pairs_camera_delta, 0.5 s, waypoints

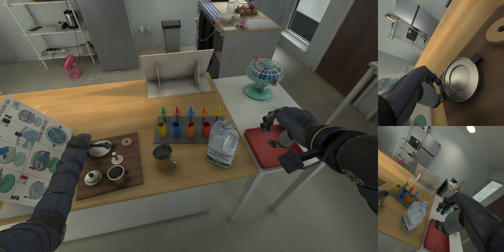R 206 23 473, -8 36 93, -17 -93 34, 20, tips 15 29 124, 24 64 125, 6 65 125, -10 40 66, -21 39 59. L -486 115 883, -34 62 71, 25 79 -56, 4, tips 15 -34 124, 15 -61 125, 7 -44 67, -9 -40 59, -21 -40 54. Base. Head 10 48. Camera 1621, 0 -67 -74

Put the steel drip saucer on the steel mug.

R: position x=+0 y=+0 z=+0 grip=-1 thumb thumb_x=+0 thumb_y=+1 thumb_z=+0 middle middle_x=+0 middle_y=+0 middle_z=+0 ring ring_x=+0 ring_y=+0 ring_z=-1 little little_x=+0 little_y=+0 little_z=+0 | L: position x=+29 y=-51 z=-59 rotation rx=+0.1 ry=+5.7 rz=+4.8 grip=-4 thumb thumb_x=+2 thumb_y=-22 thumb_z=-8 index index_x=+4 index_y=+21 index_z=-9 middle middle_x=+0 middle_y=-1 middle_z=-4 ring ring_x=+0 ring_y=-1 ring_z=-3 little little_x=+0 little_y=-1 little_z=-3 | base forward=+0 left=+0 turn_left=+0.0 | head pan=-0.1 tilt=+0.1
